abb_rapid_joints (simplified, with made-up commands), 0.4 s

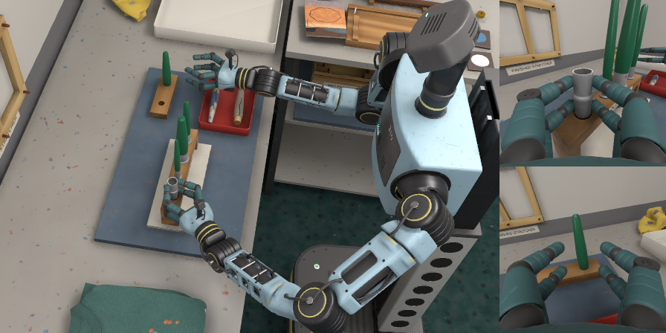R joints -5 13 9 101 -17 -16 128, 591 -396 128, 96 -25 -11, -26 -96 -12, 44, tips 19 -31 131, 19 30 131, -19 30 131, -19 -30 131. L joints 55 39 -89 81 56 25 96, 601 32 134, 63 -78 0, -78 -63 -2, 17, tips 20 17 129, 19 -17 130, -19 -16 130, -19 17 130. Torso joints 679. Base. Camera 468 910 1469, -3 -59 -81, -100 -4 7
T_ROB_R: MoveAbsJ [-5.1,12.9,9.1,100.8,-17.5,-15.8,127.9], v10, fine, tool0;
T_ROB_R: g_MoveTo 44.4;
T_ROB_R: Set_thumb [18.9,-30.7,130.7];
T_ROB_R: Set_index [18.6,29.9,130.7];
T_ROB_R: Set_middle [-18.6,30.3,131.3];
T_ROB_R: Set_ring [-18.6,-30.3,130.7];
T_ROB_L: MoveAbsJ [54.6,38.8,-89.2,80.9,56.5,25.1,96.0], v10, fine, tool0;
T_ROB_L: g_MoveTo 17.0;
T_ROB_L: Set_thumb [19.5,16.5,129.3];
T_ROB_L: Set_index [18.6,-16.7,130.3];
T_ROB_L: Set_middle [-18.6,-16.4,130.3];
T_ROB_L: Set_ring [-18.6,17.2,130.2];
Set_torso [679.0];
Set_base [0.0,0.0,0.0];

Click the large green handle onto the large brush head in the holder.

T_ROB_R: MoveAbsJ [-1.4,13.5,10.1,88.5,-21.0,1.0,124.6], v150, fine, tool0;
T_ROB_R: g_MoveTo 44.7;
T_ROB_R: Set_index [18.6,30.0,130.7];
T_ROB_R: Set_middle [-18.6,30.5,131.3];
T_ROB_R: Set_ring [-18.6,-30.1,130.7];
T_ROB_L: MoveAbsJ [54.6,38.8,-89.2,80.8,56.5,25.2,96.0], v10, fine, tool0;
T_ROB_L: g_MoveTo 2.1;
T_ROB_L: Set_thumb [19.4,-13.5,112.3];
T_ROB_L: Set_index [17.6,29.3,91.3];
T_ROB_L: Set_middle [-19.6,29.6,92.3];
T_ROB_L: Set_ring [-19.6,-29.8,93.1];
